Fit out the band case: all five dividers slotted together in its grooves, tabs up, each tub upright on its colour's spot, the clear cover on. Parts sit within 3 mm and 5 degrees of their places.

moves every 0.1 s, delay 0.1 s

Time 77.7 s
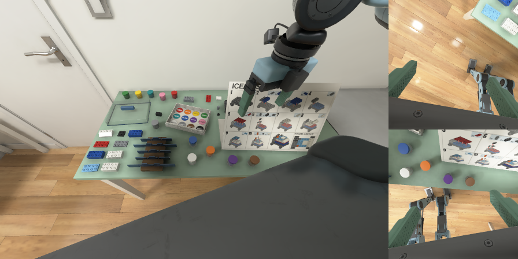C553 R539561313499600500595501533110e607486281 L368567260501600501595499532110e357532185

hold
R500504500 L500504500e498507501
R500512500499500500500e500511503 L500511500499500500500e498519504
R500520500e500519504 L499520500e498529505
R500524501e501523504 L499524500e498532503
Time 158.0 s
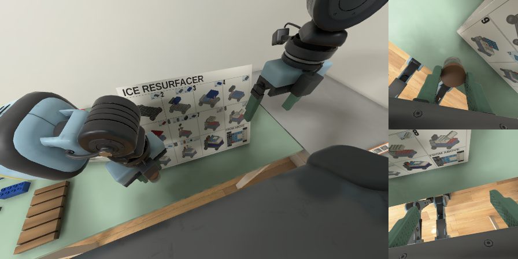C553 R541559308499600500595501533110e610486277 L459592279501600500567500574037e384547258

L447501505
L447500512500500500500
L450500521
L454500528
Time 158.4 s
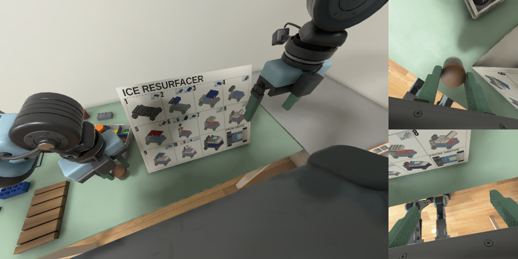C552 R541559308499600500595501533110e610486277 L433592286501600500567499574037e371546242

L458501534e493494490
L460502537
L460504537
L463505534
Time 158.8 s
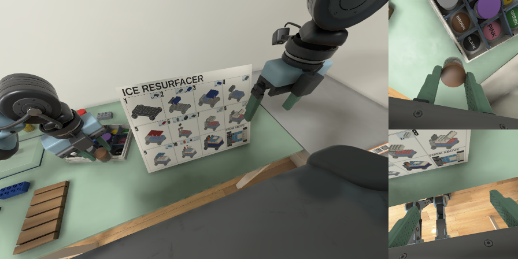C553 R541559308499600500595501533110e610486277 L415593302502600500567499574037e369545239

L472505527
L482504518
L492502509
hold
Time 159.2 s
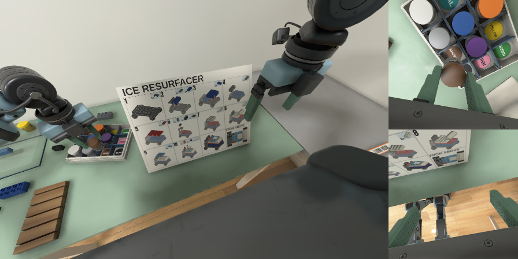C553 R541559308499600500595501533110e610486277 L408594308501600500567499574037e370546240

hold
hold
hold
L500506500
L499513500
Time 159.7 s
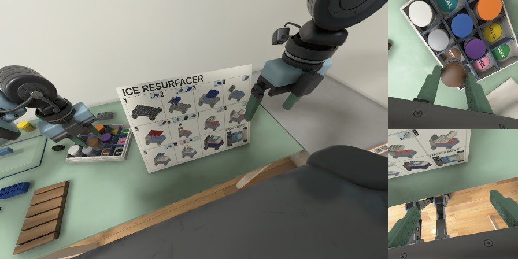C553 R541559308499600500595501533110e610486277 L408595308501600501567499574037e370546240

L499523500
L500529500
L500525500
L500516499
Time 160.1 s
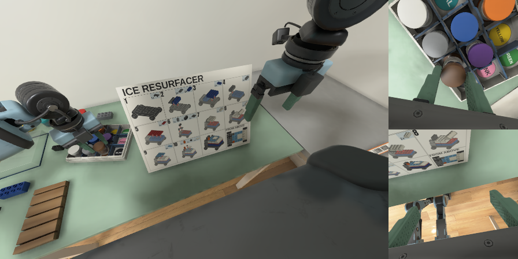C553 R541559308499600500595501533110e610486277 L408606308501600500567499574037e370551240

L500507500
L500503500499500500510
L500500500499500500508
L500500500500500500500
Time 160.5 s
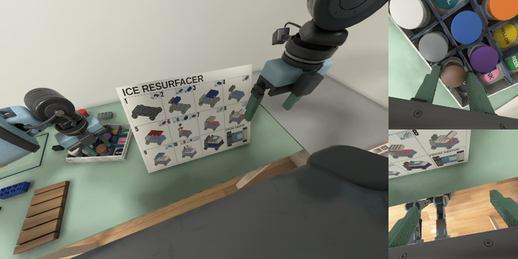C553 R541559308499600500595501533110e610486277 L408608308501600500567499574045e370552240

hold
L500499500
L500494500
L498487498
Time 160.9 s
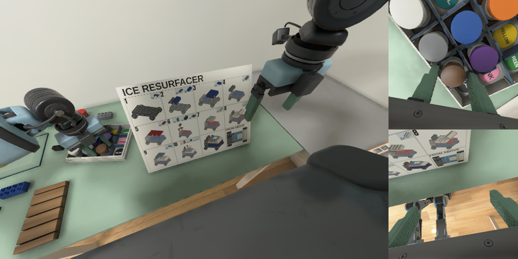C553 R541559308499600500595501533110e610486277 L408606308501600500567499574045e370551240

L489485488
L480486478
L472491469
L468496465
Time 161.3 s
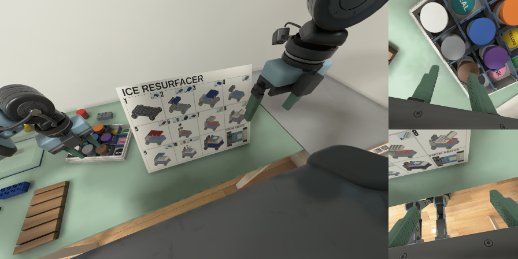C553 R541559308499600500595501533110e610486277 L398601298501600501567499574045e365548230

L467499463e483493456
L466500463e486491456
L467500464
L470500467
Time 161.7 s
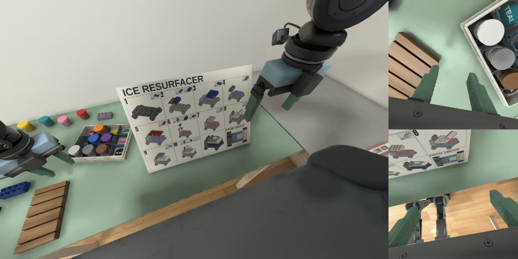C553 R541559308499600500595501533110e610486277 L385601284501600501567499574045e358546210

L478500476
L487500485
L494500493
L498500498499500500500
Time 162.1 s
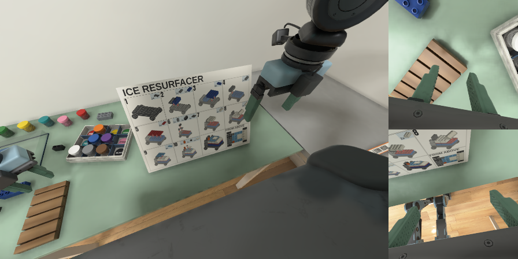C553 R541559308499600500595501533110e610486277 L378601276501600501567499574045e357545201

hold
L500500501
B501500499
B505501492
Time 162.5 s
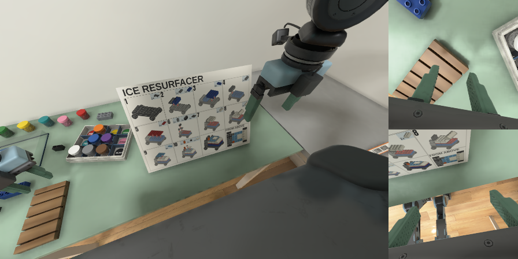C552 R541559308499600500595501533110e609486277 L378601276501600500567499574045e357545201

B513503479
B522506464
B530507451
B537508440
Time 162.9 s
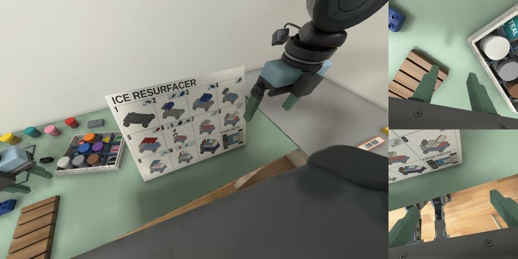C552 R541559308499600500595501533110e609486278 L378601276501600500567499574045e358545197

B542509433
B545509430
B544509430
B542508432
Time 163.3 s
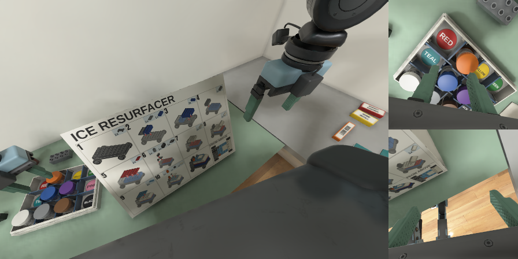C553 R541559308499600500595501533110e610486277 L379601276501600500567499574045e357545201

B538507438
B532507448
B525506459
B517504473
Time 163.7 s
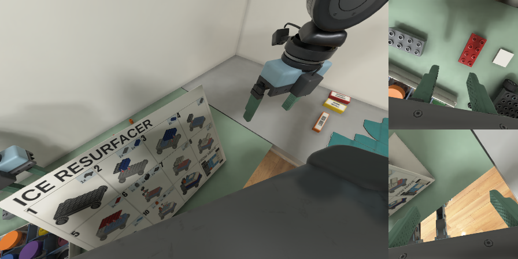C553 R541559308499600500595501533110e610486277 L379601276501600500567500574045e358545199

B508502487
hold
hold
hold
